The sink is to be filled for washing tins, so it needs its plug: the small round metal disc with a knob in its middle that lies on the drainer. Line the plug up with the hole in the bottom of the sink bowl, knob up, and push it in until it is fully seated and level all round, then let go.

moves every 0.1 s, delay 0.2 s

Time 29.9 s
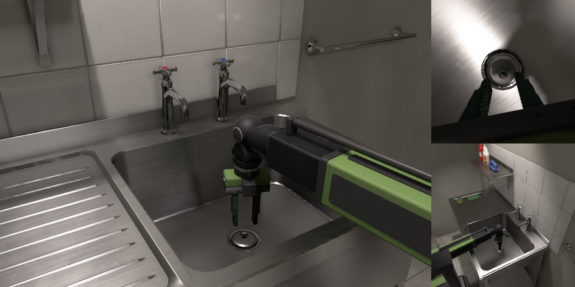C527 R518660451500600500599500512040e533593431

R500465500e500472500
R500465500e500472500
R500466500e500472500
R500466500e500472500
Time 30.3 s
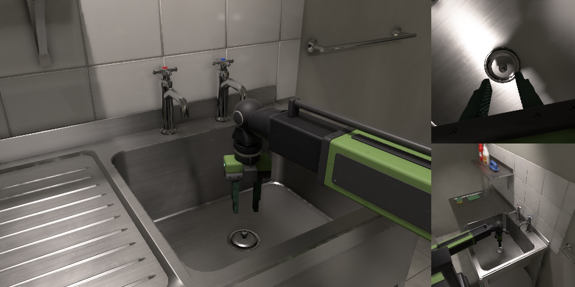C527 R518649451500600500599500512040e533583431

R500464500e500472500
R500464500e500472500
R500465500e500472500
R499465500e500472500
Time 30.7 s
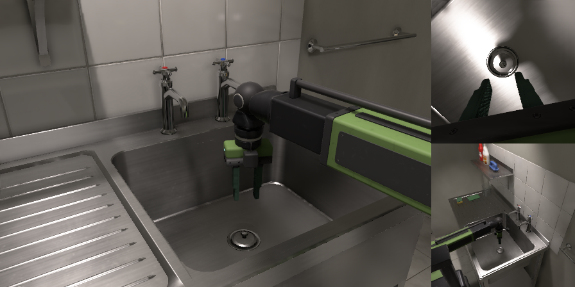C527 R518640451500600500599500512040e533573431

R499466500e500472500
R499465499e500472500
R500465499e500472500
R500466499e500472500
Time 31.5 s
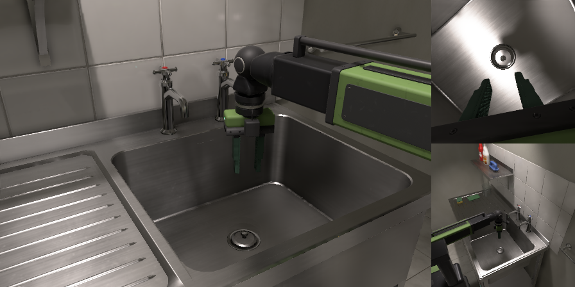C527 R518619451500600500599500512040e533553431

R500472500e500472500
R500478500e500478500
R500486500e500486500
hold
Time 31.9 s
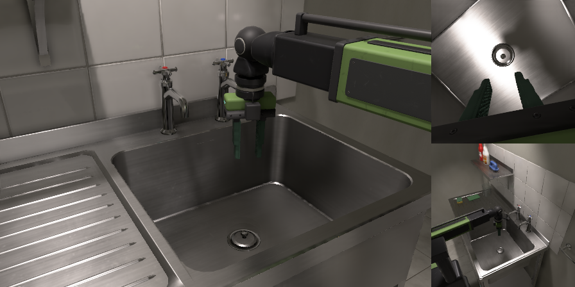C527 R518609451500600500599500512040e533543431

hold
hold
hold
hold
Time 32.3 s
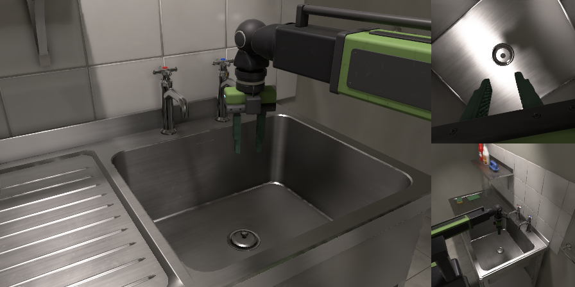C527 R518607451500600500599500512040e533540431

hold
hold
hold
hold
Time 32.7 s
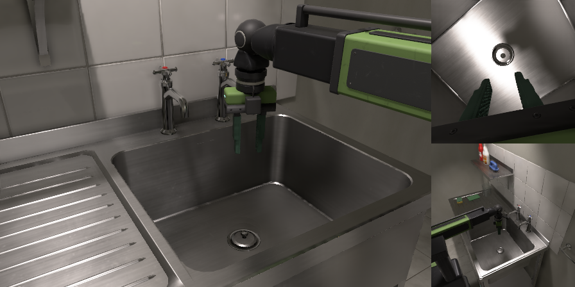C527 R518607451500600500599500512040e533540431

hold
hold
hold
hold
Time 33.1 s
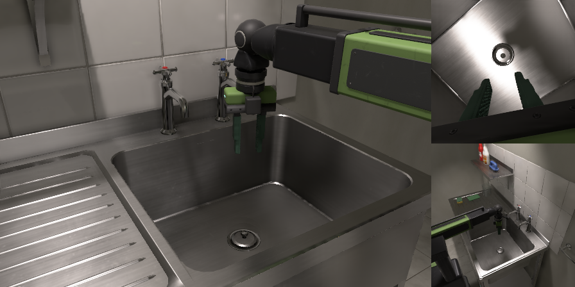C527 R518607451500600500599500512040e533540431

done
